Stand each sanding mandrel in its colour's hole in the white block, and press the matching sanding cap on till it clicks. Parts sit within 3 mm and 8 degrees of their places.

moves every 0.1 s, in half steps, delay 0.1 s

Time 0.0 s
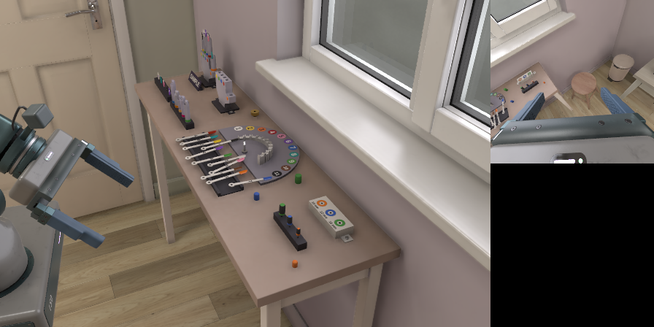C534 R453611384576565496484512402110e331549421

hold
R508504508
R520512520498496502460
R536524538498494502460
R551534553498492502460
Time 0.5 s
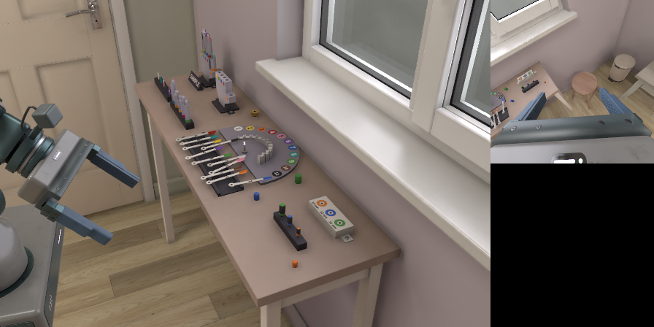C534 R457613388575566497486511402074e335548420

R561540565498490504460
R567542571496488504460
R569544573496488504485
R569544573496488504500
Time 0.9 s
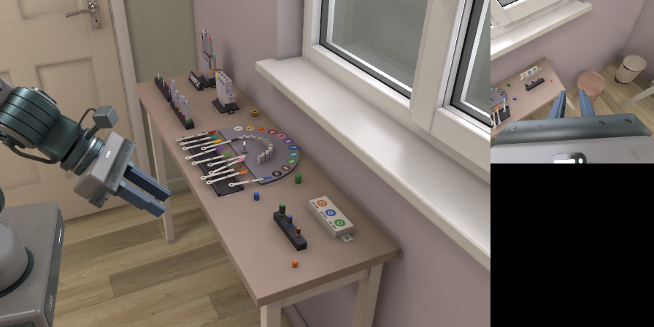C534 R471622402573568501494508401020e350543417

R569542573496486504500
R569540575496486502500
R569540575498488502500
R569540573498488504500
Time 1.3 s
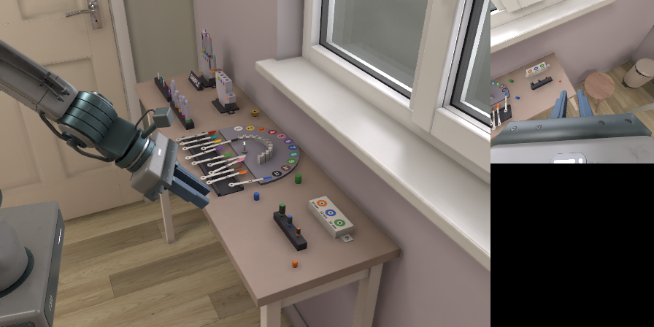C534 R486631418571570506503505400020e371541417

R569540573496488504500
R567538575496488504500
R567538575496486504500e589516545
R569536575496486504500e585522549
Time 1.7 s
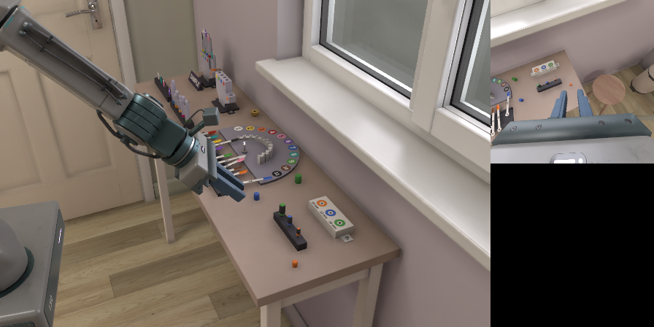C534 R500640433568573510512503401020e391543425

R569534577496486502500e581528551
R569534575496486502500e575532553
R561536565498490504500e569534547
R553538551498494502500e560532533
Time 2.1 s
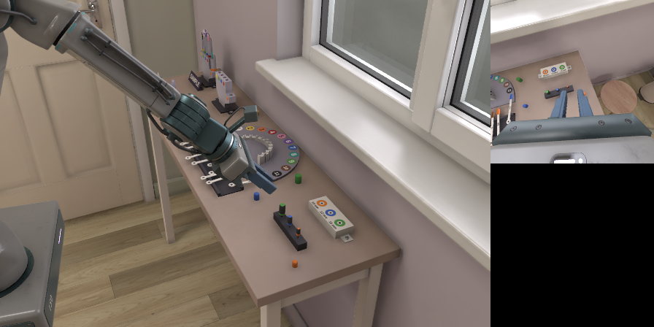C534 R515648449565575514521500402020e407549436

R538532536500496500500e548526519
R526526522e534518508
R514516512e522510500
R506508504500500500500e510504496
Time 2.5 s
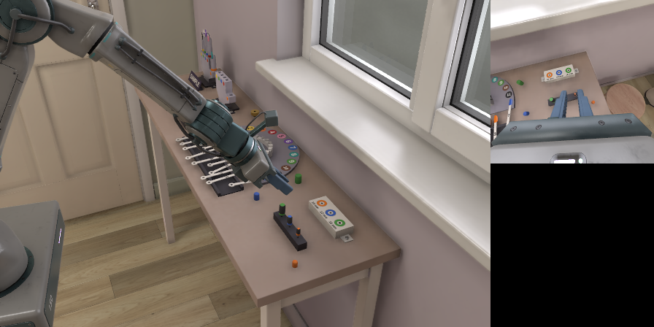C534 R521654454564575515522500403020e415554439

hold
hold
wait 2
R500500500
hold
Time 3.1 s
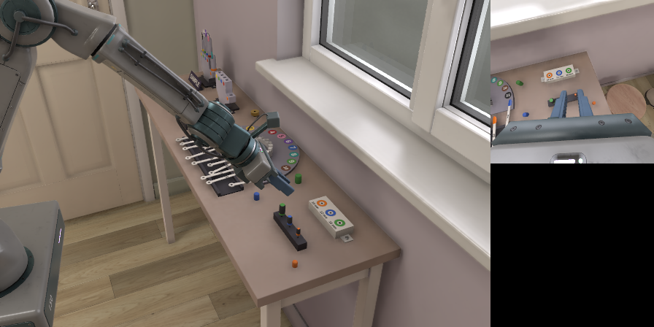C534 R521654455564575515523500403020e416554439

hold
R508516500
R518534500
R526554500
R530562502
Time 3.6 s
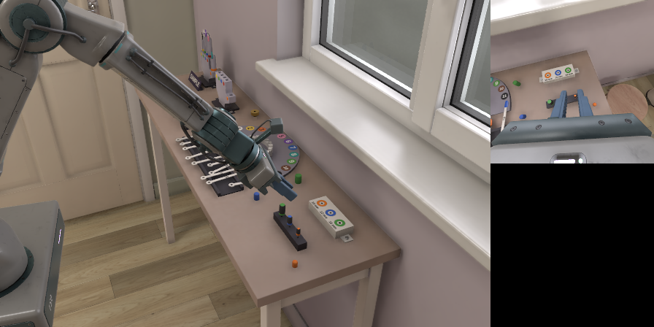C534 R524661455564575515523500403020e423557433

R526564500500502500500
R520560502
R512550504
R506536502
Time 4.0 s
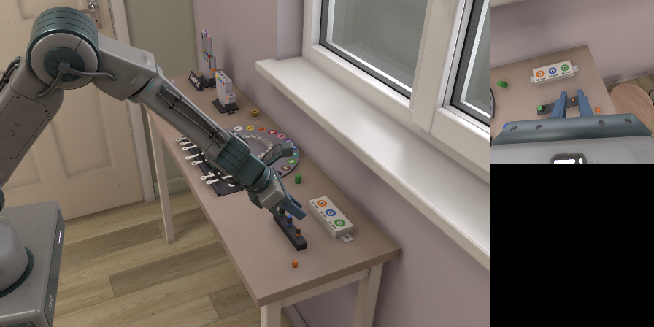C534 R529674455564576514522500402020e436566421

R502522500
R498510500
R498504500
hold
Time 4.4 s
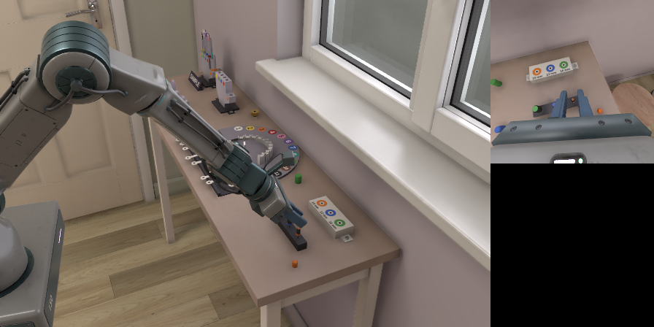C534 R529677455564575514522500402020e438568418

hold
R500500500
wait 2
R500512500
R500524500
R500532498
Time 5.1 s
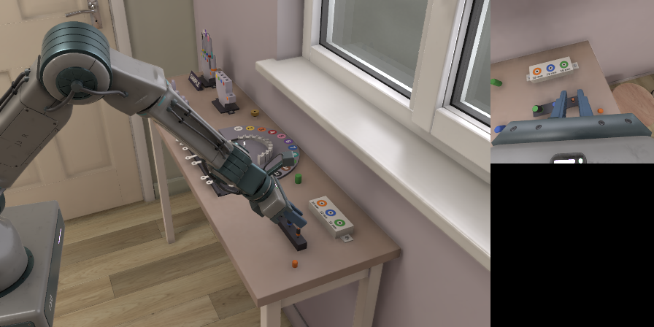C534 R529678455564575514522500402020e440570417

R500534498
R500530500
R500524502
R500512500
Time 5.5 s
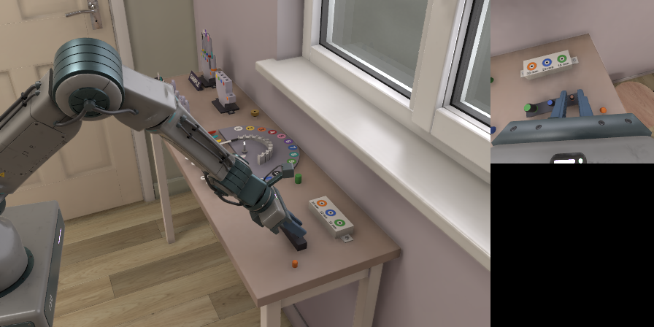C534 R529685455564575514522500402020e444574414

hold
R500500500
R500500500502500500496
R500500500
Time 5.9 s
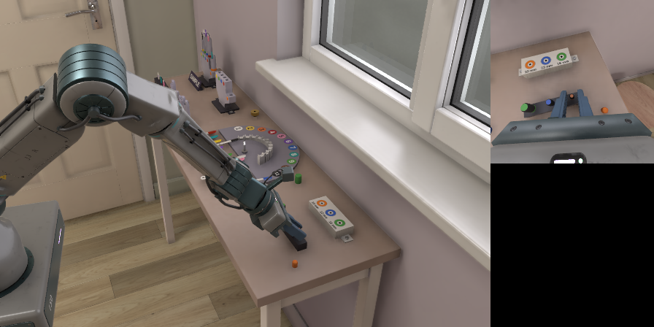C534 R529686455564575514522500402019e444575413

R500500500500500500496
hold
R500500500500500500497
hold
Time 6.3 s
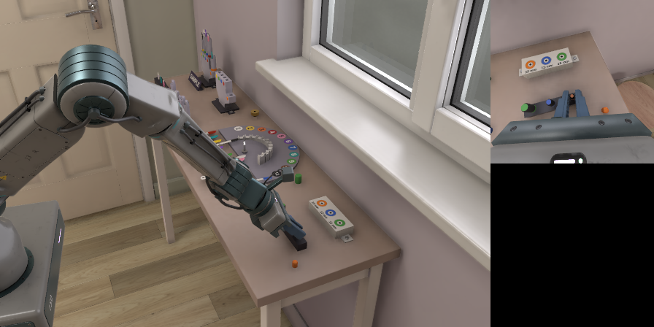C534 R529686455564575514522500402009e444575413

R498500500500500500497
hold
hold
hold
R500484498
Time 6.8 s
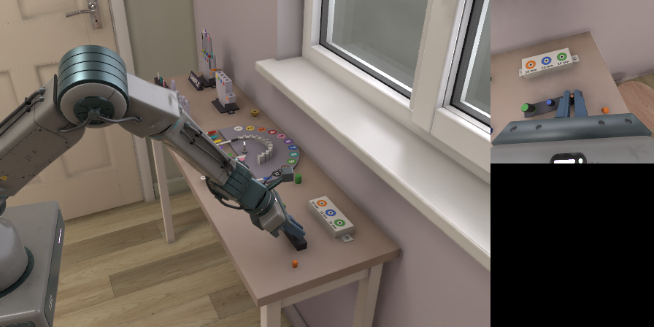C534 R529686455564575515522500402008e444575413

R500466500
R504446506
R510442518498498500500
R518456534500496500500
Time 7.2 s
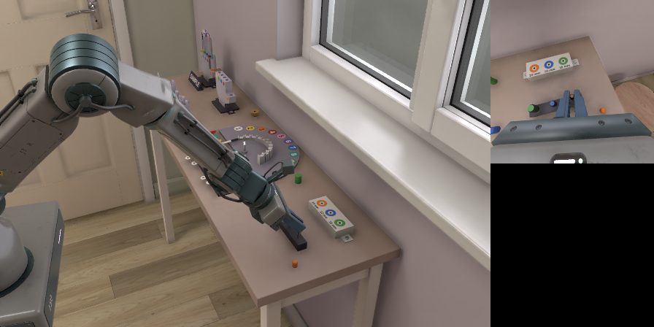C534 R529678456564575515522500402008e439569420

R525478546500494500500
R529494548500494500500
R531498552500494500500
R533496556500492500500
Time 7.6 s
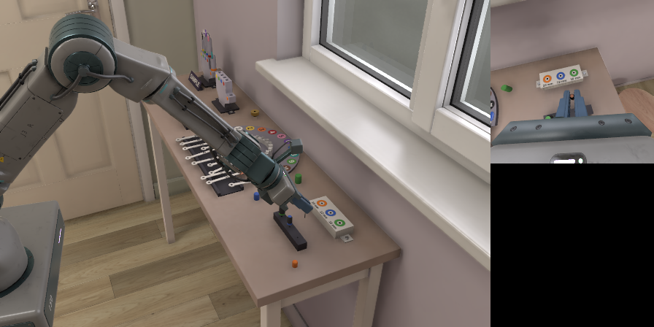C534 R535674465563575517526500403008e437569436

R535494562500492500500
R535498564498492500500
R537510560498492498500
R537522558500492498500
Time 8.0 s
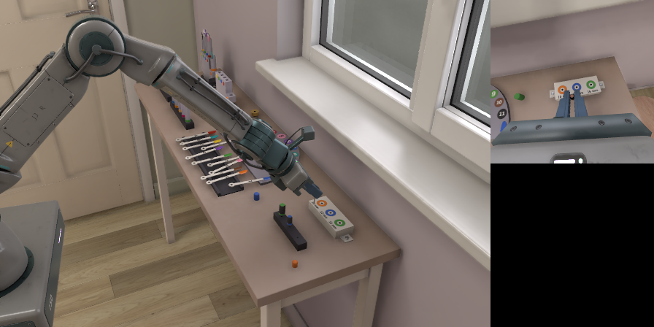C534 R542673478562576521532500405008e436578458

R524528540
R510528516500498500500
R502518502
R500510500
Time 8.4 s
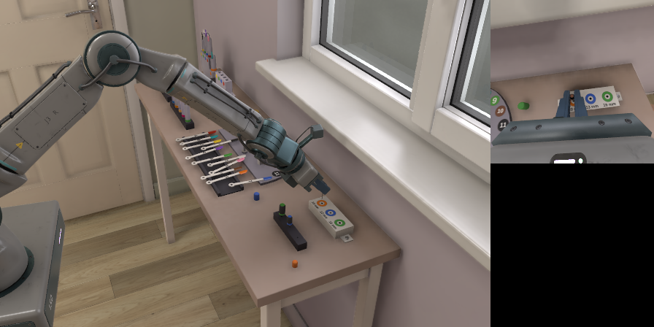C534 R546679485561575523535500406008e439584461

hold
hold
hold
hold
hold
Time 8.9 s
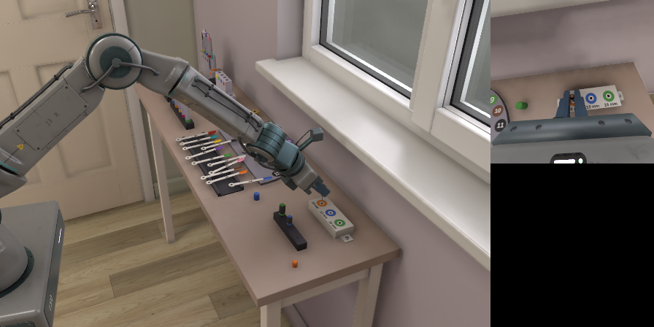C534 R546680485562575523535500406008e439584461

R502504498
R502508496
R500514498
R500516500
R500518500
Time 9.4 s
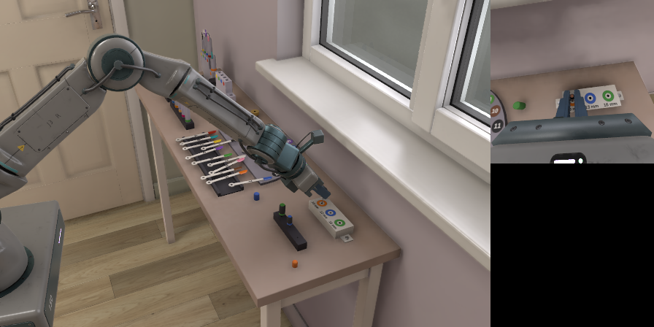C534 R546682485561575523535500406008e441585459

R500516498
R500510498
hold
hold
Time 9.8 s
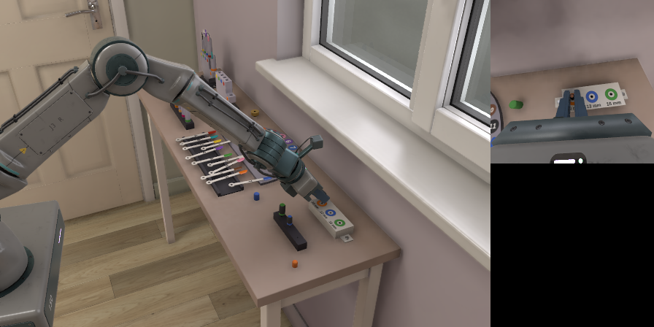C534 R546684485562575523535500406008e442586458

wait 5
R502500498500500500510
hold
R500500498
hold
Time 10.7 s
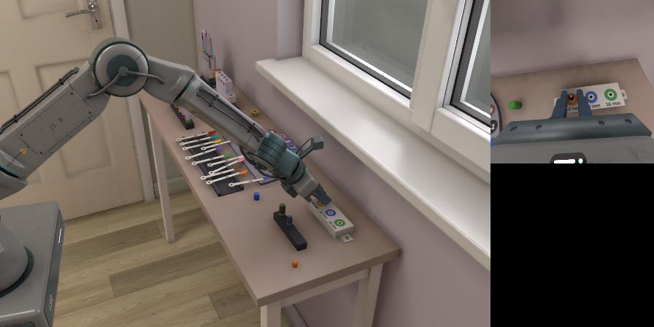C534 R546685484561575523535500406018e442586458

R500490500
R500474500
R496454498
R488436490500502500500
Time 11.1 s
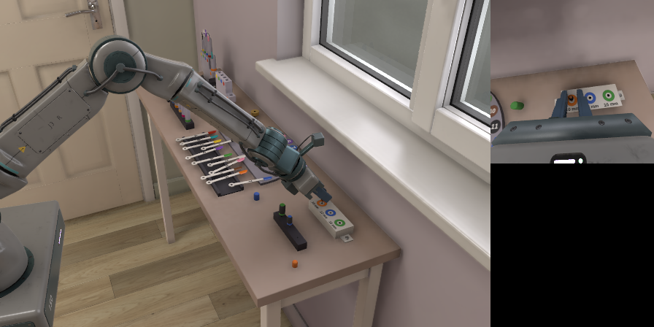C534 R546679484562575523535500406018e440583460

R472442472500504500505
R449464453500506500500
R441486445500506500500
R451496455
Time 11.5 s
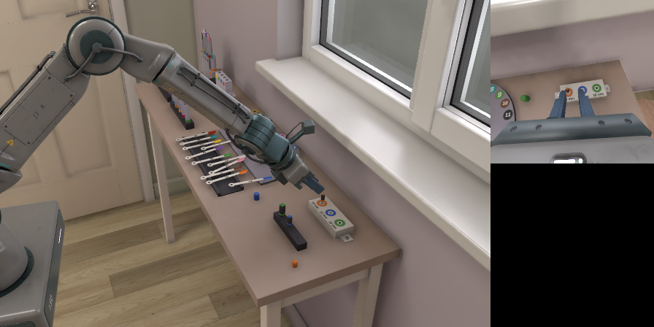C534 R536671475563575521531500405023e433571452

R462502466500502502500e491472454
R466504470500502502500e478484508
R466504470498504500500e470488534
R464514468
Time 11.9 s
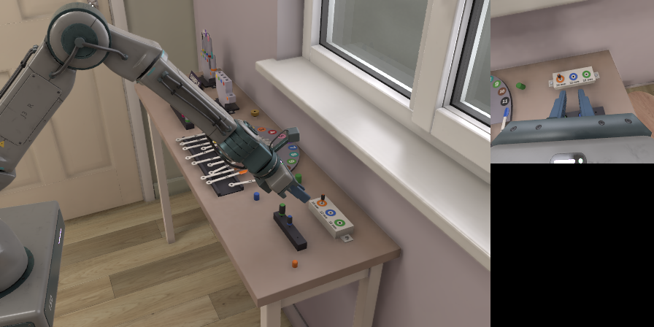C534 R529672469563575519529500404023e429567449

R464524462500504500500
R476528476
R490526490
R500518498
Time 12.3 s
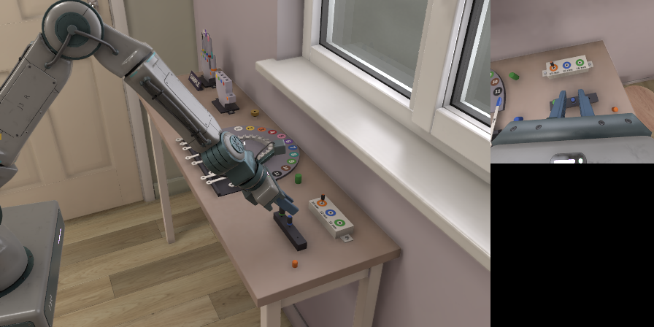C534 R524677464563575519528500404023e427568457

R502508500
hold
hold
hold
hold
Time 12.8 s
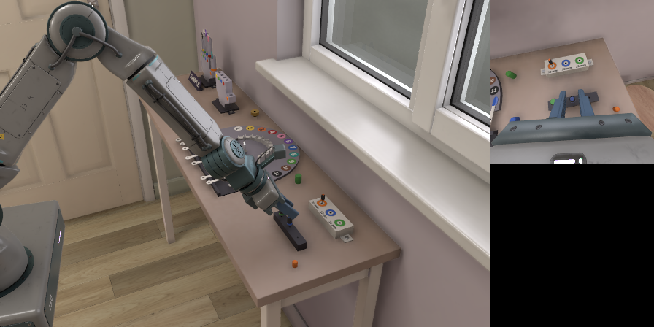C534 R525677464563575519528500404023e427569458

hold
hold
hold
R498500500
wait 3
R500516502
R498534502
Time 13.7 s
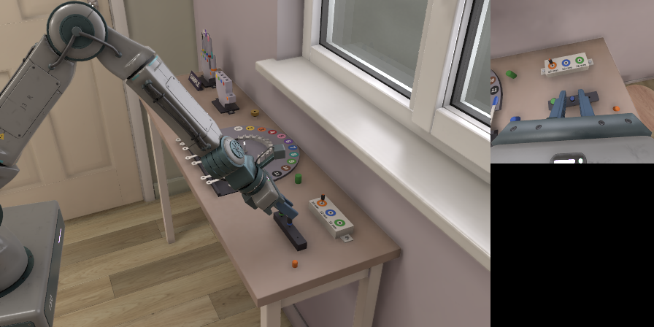C534 R524678464563575519528500404023e428570459

R498542502
R500534500
R500520500
hold
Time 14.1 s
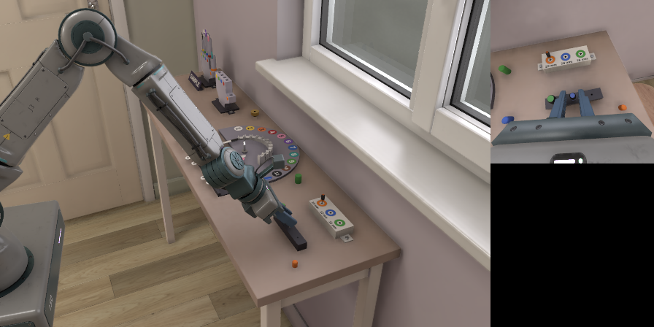C534 R524686465563575519528500404023e430575464

hold
R498500500500500500496
R500500500
R500500500500500500496
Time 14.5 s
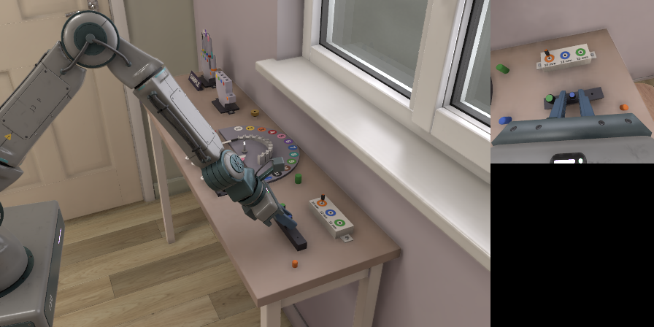C534 R524686465563575519528500404019e430575464

hold
R500500500500500500496
hold
R500500500500500500497
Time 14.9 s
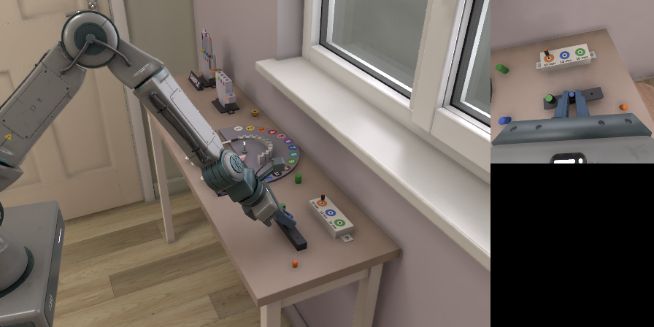C534 R524686465563575518528500404012e430575464

hold
hold
R500500500500500500497
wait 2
R500486500
R500470502
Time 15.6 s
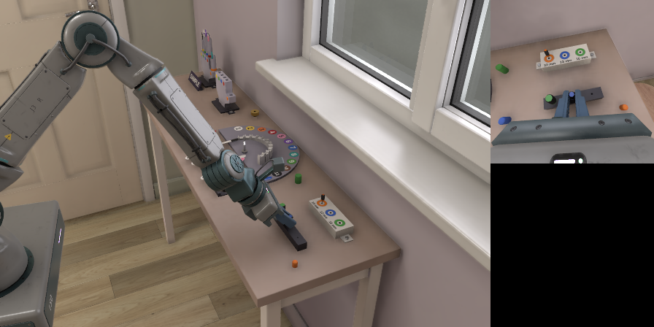C534 R524685465563575518528500404011e429575464

R504452502
R510446506
R530456512
R548472519500498500500
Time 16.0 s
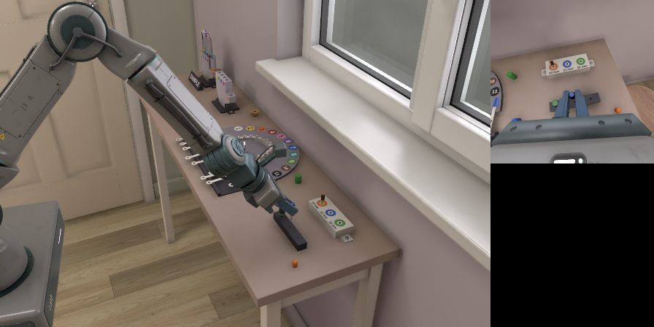C534 R527675466563575518528500404011e428568455

R560482523e539508442
R560486523e530524492
R558494523e519538542
R554502527500498500500e515546560
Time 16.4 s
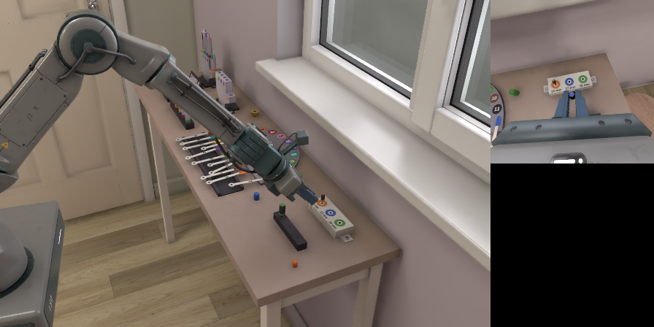C534 R539673471563575519529500404011e434573453

R552512523
R548522517
R534528514
R516526506
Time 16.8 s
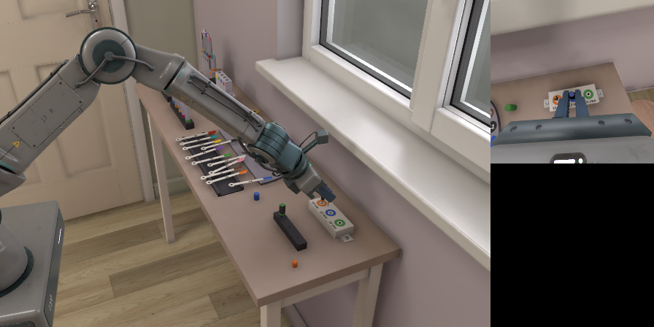C534 R549677475563576519530500404011e439583461

R502518500
hold
R500502500
hold
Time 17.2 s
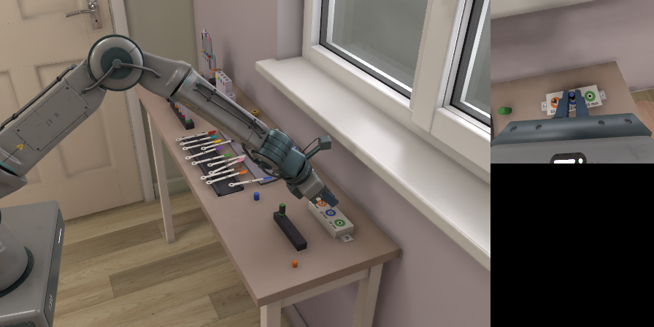C534 R549679475563575519529500404011e441584460

R500500500
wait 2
R500506500
R502512500
R502516500
R500516500
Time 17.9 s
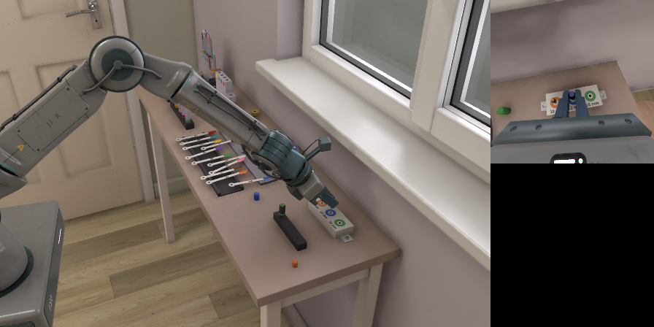C534 R550681475563575519529500404011e442585459

R500518500
R500520500
R500512500
hold
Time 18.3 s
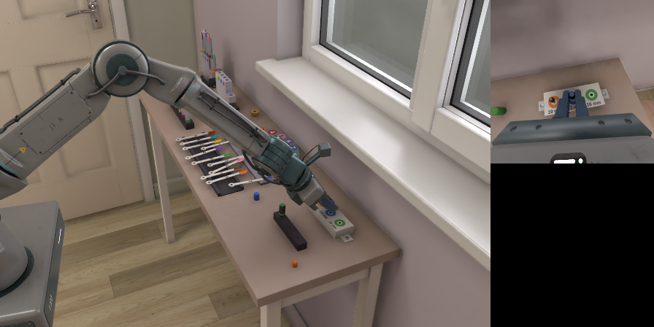C534 R550685475563575519529500404011e443587458

hold
R500500500500500500510
hold
hold
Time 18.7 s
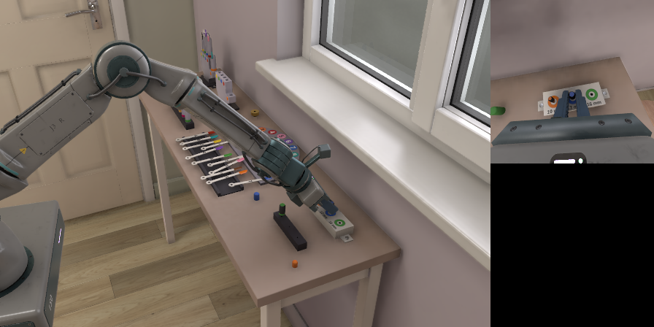C534 R550685475563575519529500404021e443587458

hold
R500496500
R500484500
R498468500
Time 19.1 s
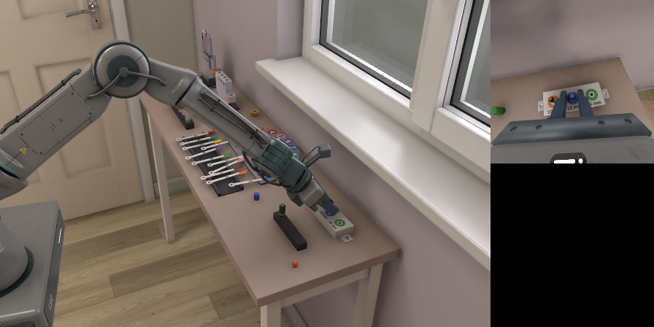C534 R550684475563575519529500404021e443586458

R492448498500498500500
R480436498500498500505
R452448497500498500500
R426474497500498500500
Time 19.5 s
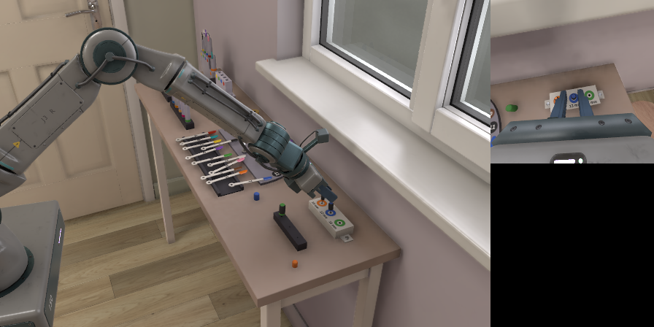C534 R545672475563575520531500405021e436578458

R424492495500496500500
R432496495e477454450
R438502497500496502500
R434510499
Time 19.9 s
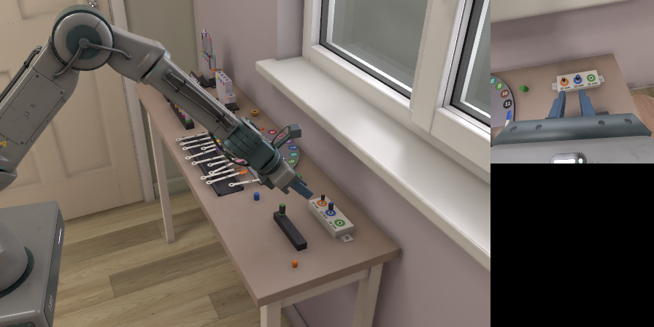C534 R530671474562575522533500405026e430567450

R436516497
R458520497500498500500
R482522496
R498520498
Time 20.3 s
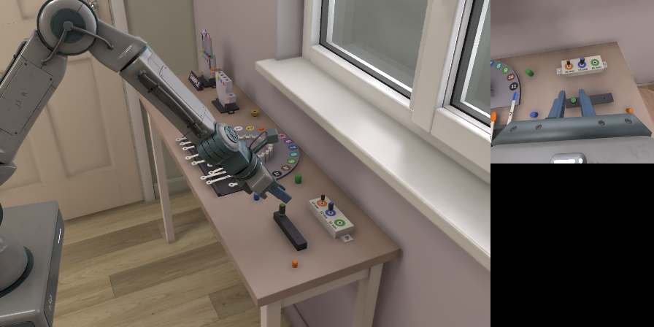C534 R521675474562575523534500406026e424567459

hold
R500502500
hold
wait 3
R500518500
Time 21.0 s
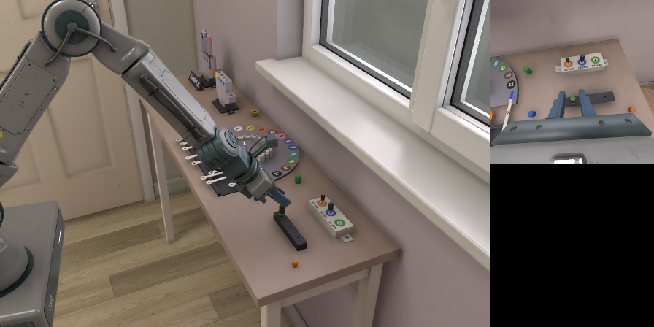C534 R521676474562575522534500406026e424568460

R500534500
R500542500
R500536498
R498522498
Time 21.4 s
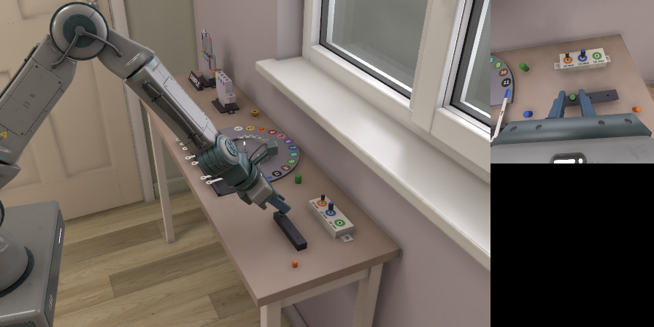C534 R521683474562575522534500406026e426573466

hold
R500500500
R500500500500500500496
hold
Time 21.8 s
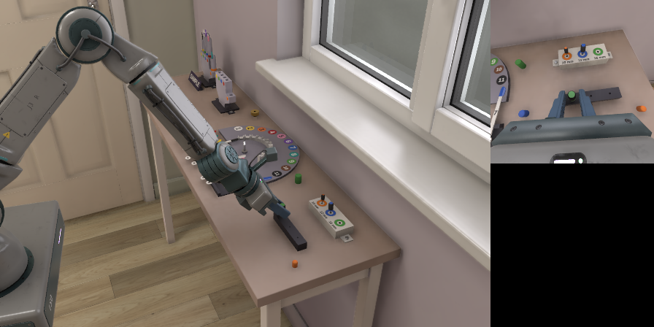C534 R521685474562575523534500406025e427574467

R500500500500500500496
hold
R500500498500500500496
hold
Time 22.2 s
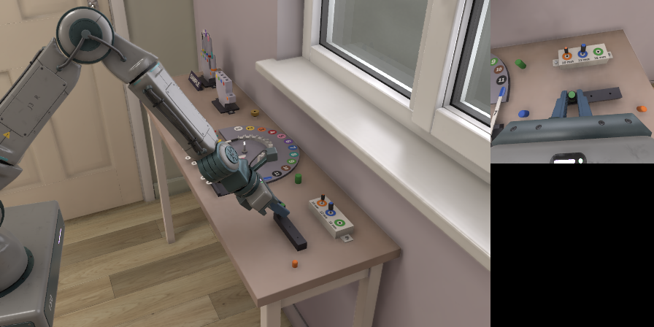C534 R521685474562575523534500406015e427574467

R500500498500500500496
hold
R500500498500502500496
hold
hold
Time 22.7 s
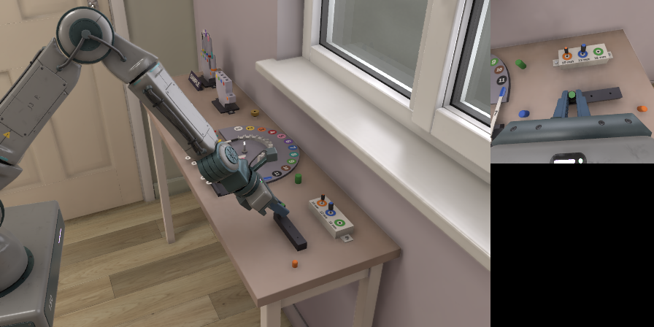C534 R521685474562575523534500406014e426574467

R500484498
R502468498
R508450498
R520444496
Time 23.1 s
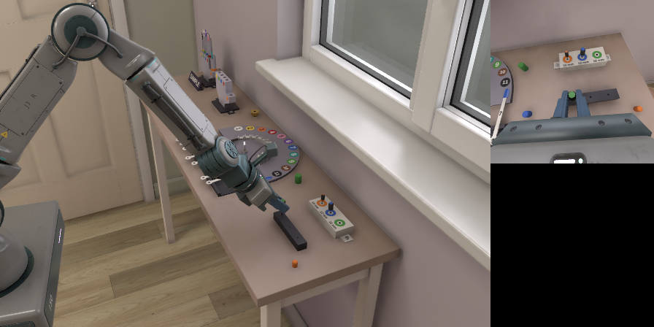C534 R521679473562575522533500406014e425570462

R542456491500502500500
R560476487500506500500
R572490483500506500500e547516449
R580494481500506500500
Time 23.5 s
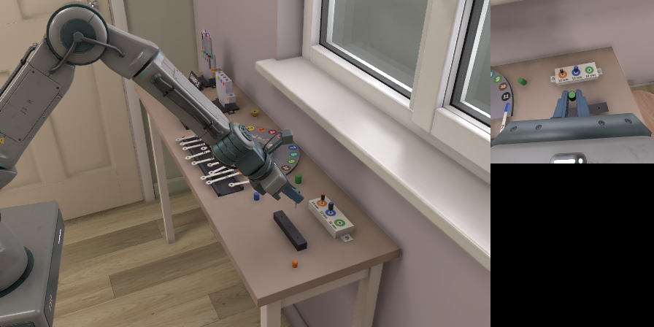C534 R534673470563575520530500405014e432569450

R584496481500506500500
R584506485500506500500
R580514483500508498500
R560520485
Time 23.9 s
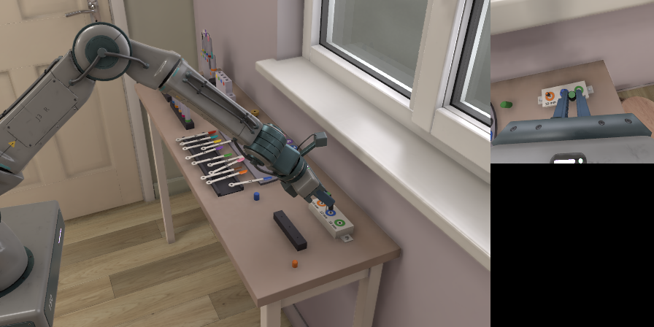C534 R551674466564575517525500403014e439581457

R530526494
R508522498500502500500
R500512498
R500504500
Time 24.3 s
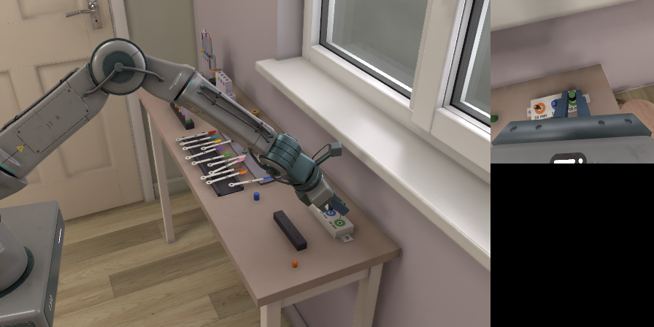C534 R554678466564575516524500403014e443585457

hold
hold
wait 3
R500506502
R500512502
